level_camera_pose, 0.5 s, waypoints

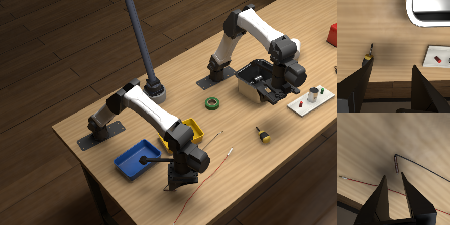R -77 1158 814, -1 100 -4, 2 4 100, 30. L 316 1074 1150, 2 100 -1, 89 -2 45, 75. Camera 1206, -5 70 71, 100 7 0
R481790453499600496502504600030 L579768537502600499589498545075

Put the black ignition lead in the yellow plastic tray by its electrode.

R482798454499600496507504600030
